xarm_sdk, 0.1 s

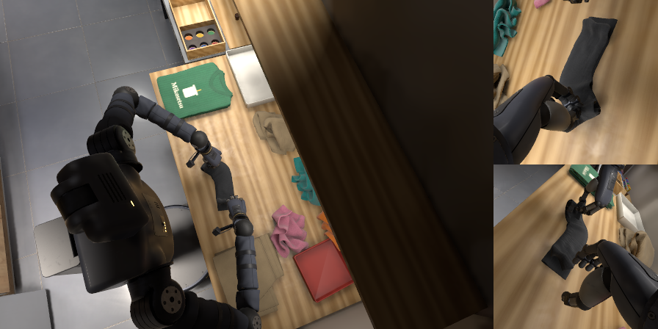R 365 -7 842, 0 0 -100, 14 99 1, 55, tips 15 12 124, 21 81 125, 4 82 125, -12 82 122, -28 84 109. L 341 251 819, -23 24 -94, -65 68 33, 0, tips 14 -48 121, 22 -59 126, 4 -58 126, -13 -51 122, -28 -53 110. Base. Camera 258 -191 2136, 18 27 -95, 92 -38 7
right.set_servo_cartesian([365.2, -6.8, 841.6, 179.7, 0.2, 172.0])
right.set_gripper_position(486)
right.move_thumb(14.6, 11.8, 124.3)
right.move_index(21.0, 81.5, 125.1)
right.move_middle(4.1, 81.8, 125.2)
right.move_ring(-12.5, 82.3, 121.7)
right.move_little(-27.5, 84.3, 109.5)
left.set_servo_cartesian([341.3, 250.6, 818.9, 160.5, -0.2, -135.9])
left.set_gripper_position(0)
left.move_thumb(13.9, -48.3, 120.8)
left.move_index(21.8, -58.6, 126.2)
left.move_middle(4.2, -58.3, 126.0)
left.move_ring(-12.9, -50.5, 121.5)
left.move_little(-28.0, -52.7, 109.6)
base.move(0.0, 0.0, 0.0)

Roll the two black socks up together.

right.set_servo_cartesian([365.2, -6.8, 841.4, 179.7, 0.2, 172.0])
right.set_gripper_position(489)
right.move_thumb(14.8, 11.4, 124.3)
right.move_index(20.9, 81.6, 125.1)
right.move_middle(4.1, 81.6, 125.2)
right.move_ring(-12.4, 82.0, 121.7)
right.move_little(-27.4, 84.3, 109.5)
left.set_servo_cartesian([347.8, 242.8, 820.0, 152.1, 0.0, -137.0])
left.move_thumb(20.5, -78.2, 101.7)
left.move_index(19.5, -33.2, 114.1)
left.move_middle(4.6, -45.4, 119.8)
left.move_ring(-12.8, -50.2, 121.4)
left.move_little(-27.9, -53.4, 109.6)
